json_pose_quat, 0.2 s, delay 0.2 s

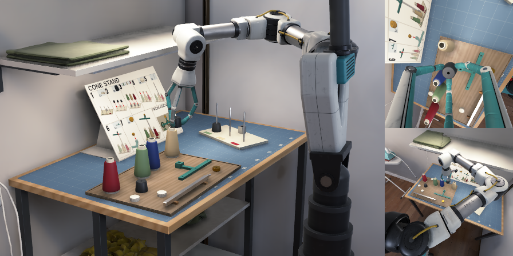R 591 -193 164, 24 -5 -97, -90 36 -24, 31, tips 0 -19 198, 20 12 199, -20 12 199. Camera -316 1637 772, 40 -87 -30, -91 -42 0
{"arm": {"position": [0.591, -0.193, 0.164], "rotation": [0.084, -0.560, 0.819, -0.091], "gripper": 0.031, "thumb": [0.000, -0.019, 0.198], "index": [0.020, 0.012, 0.199], "middle": [-0.020, 0.012, 0.199]}}

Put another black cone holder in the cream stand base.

{"arm": {"position": [0.568, -0.316, 0.167], "rotation": [0.076, -0.538, 0.834, -0.091], "gripper": 0.017, "thumb": [0.000, -0.005, 0.194], "index": [-0.004, 0.000, 0.190], "middle": [0.002, -0.001, 0.190]}}
